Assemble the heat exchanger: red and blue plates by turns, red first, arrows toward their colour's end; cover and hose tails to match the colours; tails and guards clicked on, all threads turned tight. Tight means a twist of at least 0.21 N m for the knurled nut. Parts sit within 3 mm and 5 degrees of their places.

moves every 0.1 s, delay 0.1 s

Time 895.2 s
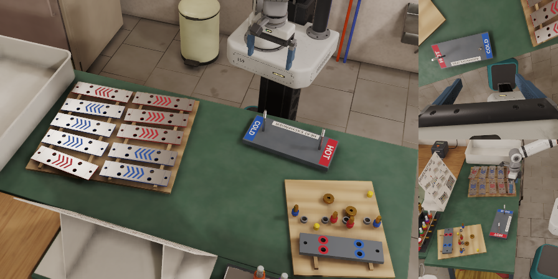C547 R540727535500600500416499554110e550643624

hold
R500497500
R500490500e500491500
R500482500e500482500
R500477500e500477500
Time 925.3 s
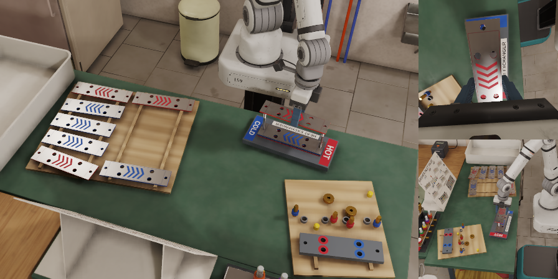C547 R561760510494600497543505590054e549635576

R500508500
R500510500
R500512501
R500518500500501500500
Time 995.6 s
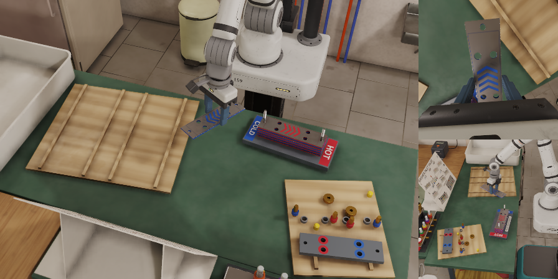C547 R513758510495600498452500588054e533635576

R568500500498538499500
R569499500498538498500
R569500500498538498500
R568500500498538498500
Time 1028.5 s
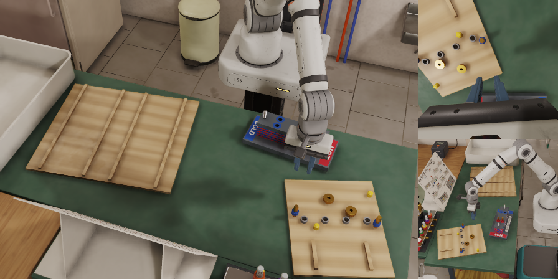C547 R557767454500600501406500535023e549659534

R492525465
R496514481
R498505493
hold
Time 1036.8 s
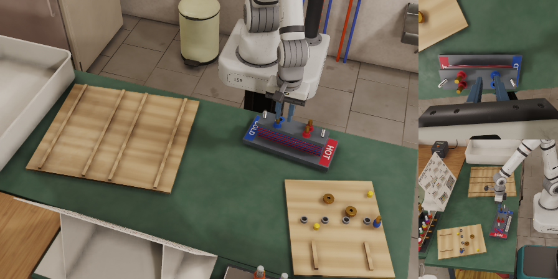C547 R554757504500600500407500536023e546636572

R541500448
R542500447
R542500447
R543500446
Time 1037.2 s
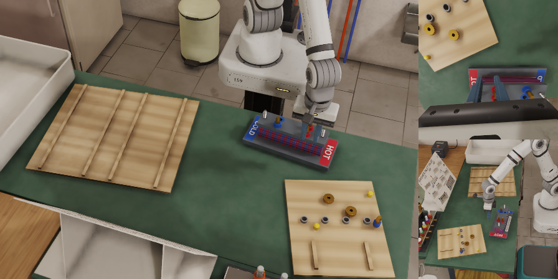C547 R571757482499600501407499536023e553644555

R543500446
R543501446
R542504446
R542514446
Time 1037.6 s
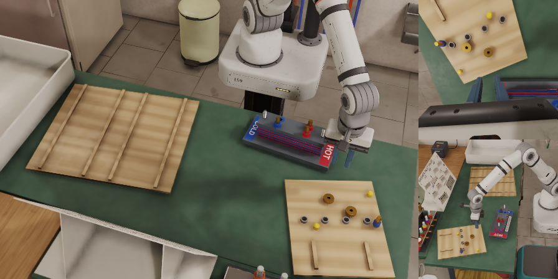C547 R588758460499600501407499536023e563657539

R542525446
R540533450
R534534456
R523526470
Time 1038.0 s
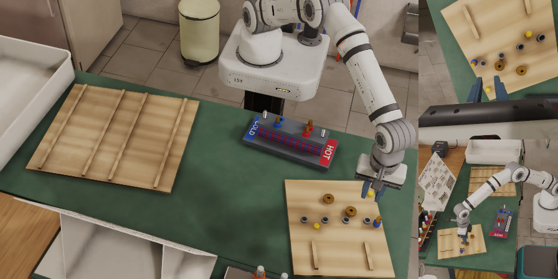C547 R604770439499600501407499536023e573682522

R512515483
R504505494
hold
hold
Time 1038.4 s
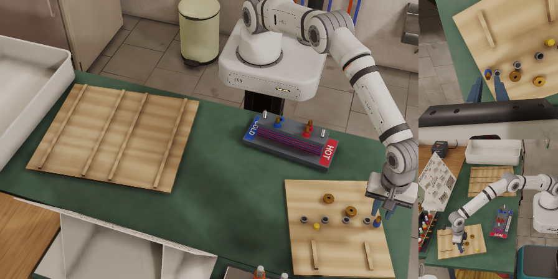C547 R607774435500600500407500536023e575689518

R500503499
R500507499
R500513499
R500516500
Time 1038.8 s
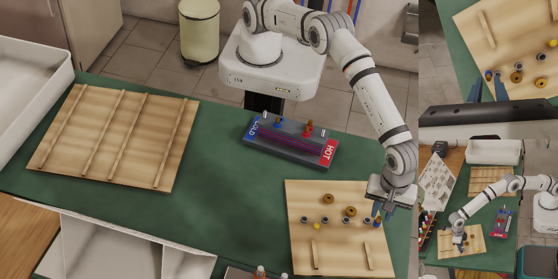C547 R608777435500600500407500536023e575691518

R500514500
R500509500
hold
hold
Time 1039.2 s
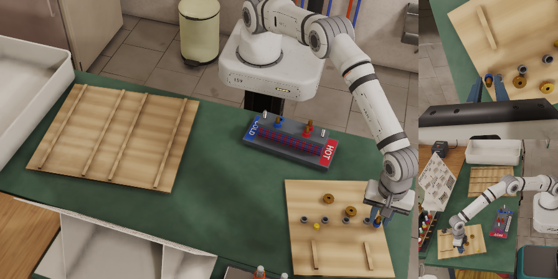C547 R608781435500600500407500536023e576692517

hold
R500500500500500500477
hold
hold
hold
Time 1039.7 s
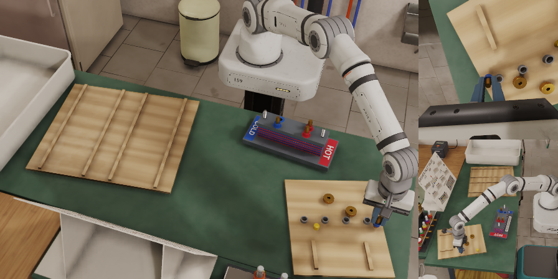C547 R608781434500600500407500536012e576692517

hold
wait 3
R500496500
R499491501
R497479504
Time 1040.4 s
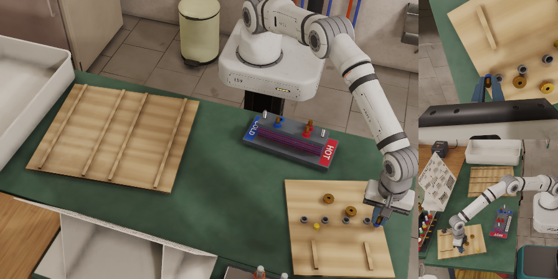C547 R607780435500600500407500536011e575692517

R493467510
R484457524
R474454538
R466454550
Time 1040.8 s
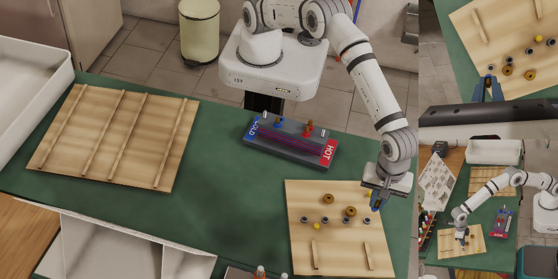C547 R601764443500600500407500536011e571674526

R462459556500500500500
R461471558
R460483558
R460493557
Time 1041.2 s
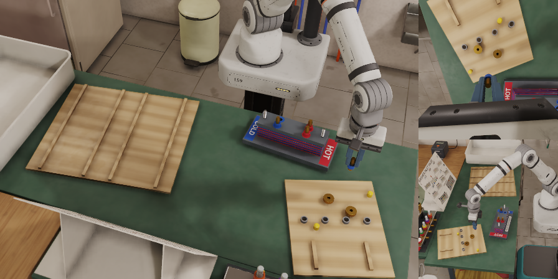C547 R586751467501600499407501536011e560650547

R460498557
R460500558
R461500557
R461500557
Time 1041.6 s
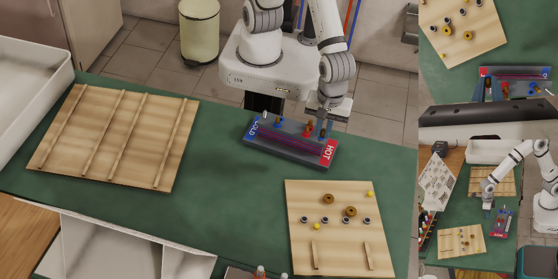C547 R570751490501600499407501536011e551639566

R461501556
R462505555
R465511550
R474520537
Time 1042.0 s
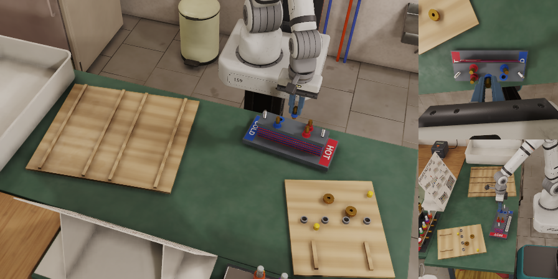C547 R554753515501600499407501536011e545633584

R484526522
R493523509
R498515503
R500506501
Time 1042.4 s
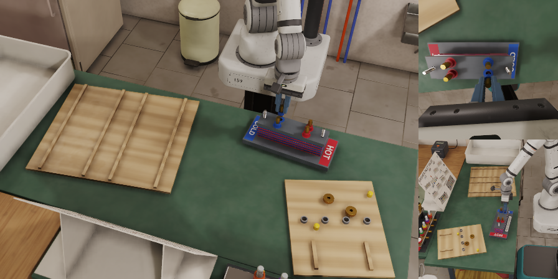C547 R551761519500600500406500535011e544633582

hold
hold
R500501499
R499503499
R499504499
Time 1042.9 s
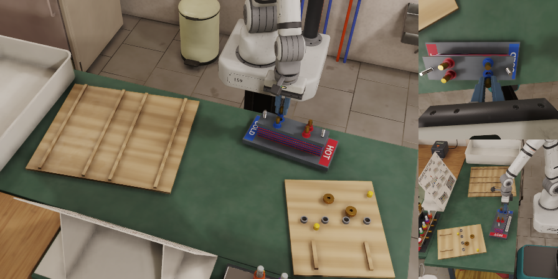C547 R551763519500600500406500535011e544634581

R499504499
R500504499
R500503499
R500504499
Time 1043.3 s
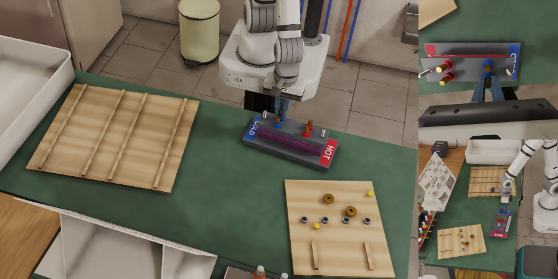C547 R551763518500600500406500535011e544634579

R500506499
hold
hold
R500502499
R500498499
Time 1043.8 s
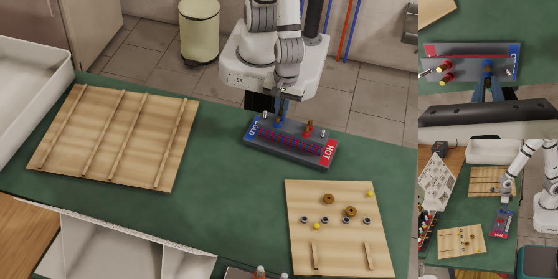C547 R551763518500600500406500535011e544634579

R500496499
R500496501
hold
R501501501
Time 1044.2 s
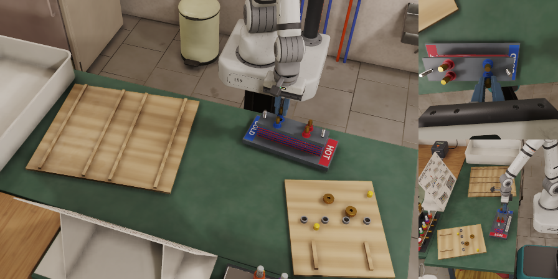C547 R551762518500600500407500535011e544634581

R501503500
R500504500
R499503499
R499503499
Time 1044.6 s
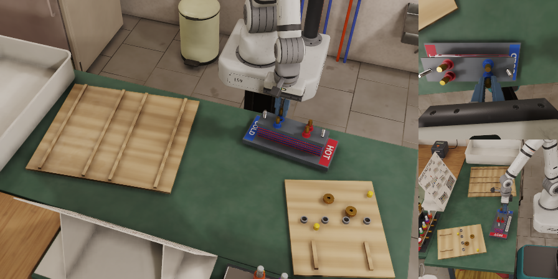C547 R551763518500600500407500535011e544634579

R499504500
R500504500
hold
hold
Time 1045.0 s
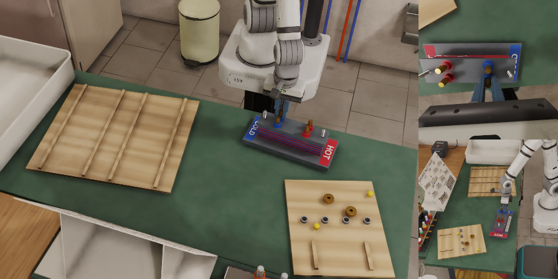C547 R551765518500600500406500535011e544634578

R500500501
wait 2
R499503500
R499506500
R499510500
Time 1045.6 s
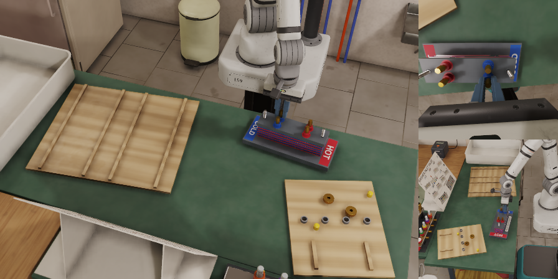C547 R551765518501600500407501536011e544634577

R499514500
R499516500
R499516499
hold
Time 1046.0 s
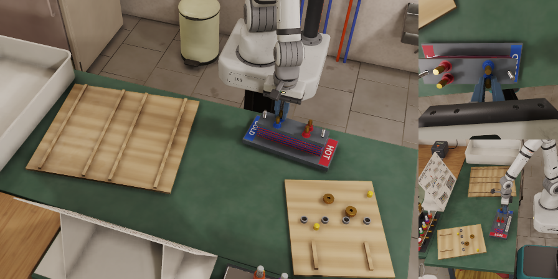C547 R551766518500600499407501535012e545634576

hold
R499510499
R499505500
R499501500
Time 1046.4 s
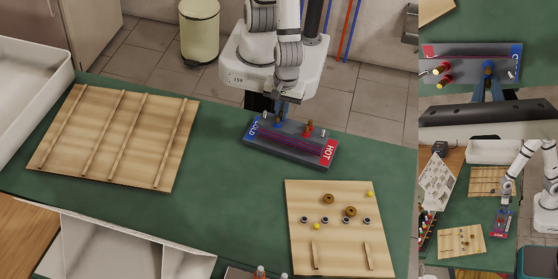C547 R551766518500600500407501535011e544635577

R499499500
R499498500
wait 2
R499498500500500500511
hold
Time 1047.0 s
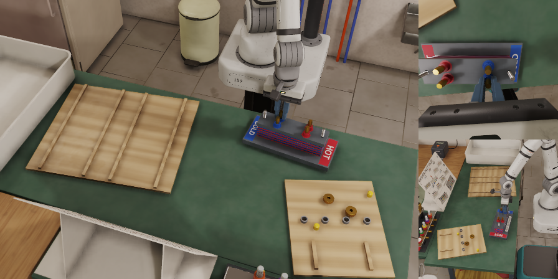C547 R551766518500600500406500535011e544635577

hold
hold
hold
hold
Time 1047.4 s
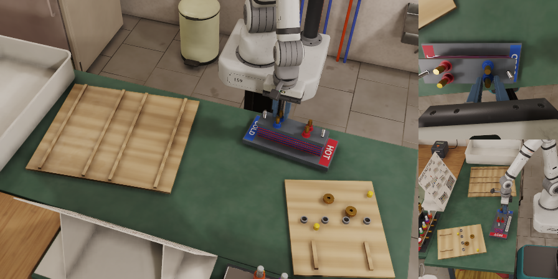C547 R551766518500600500406500535022e544634577

R500497500
R501492498500499500500
R504482492500494500500
R508474484500487500504
R515473469500475500500
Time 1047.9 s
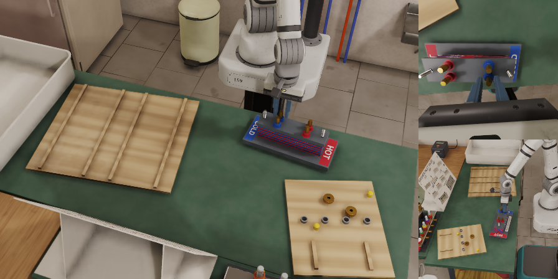C547 R551760516500600500405500530022e544634580

R522479455500463500509
R526492445500456501500
R528506442500454500506
R528522441500453500500
